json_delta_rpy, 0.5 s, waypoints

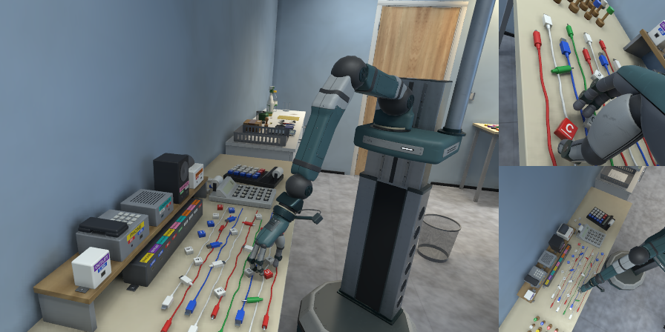R 684 -19 833, 4 5 -100, 99 -12 3, 43, tips 16 19 124, 23 76 125, 6 78 125. Base. Camera 1252 452 1373, -67 -67 -32, -71 70 5

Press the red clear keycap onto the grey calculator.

{"arm": {"position": {"x": -0.9, "y": 0.1, "z": -2.3}, "rotation": {"roll": 0.0, "pitch": 0.1, "yaw": 0.0}, "grip": 0.48, "thumb": {"thumb_x": -0.1, "thumb_y": -0.6, "thumb_z": 0.9}, "index": {"index_x": 0.1, "index_y": -1.7, "index_z": 0.6}, "middle": {"middle_x": 0.7, "middle_y": -1.7, "middle_z": 0.6}}, "base": {"forward": 0.1, "left": 0.0, "turn_left": 0.0}}
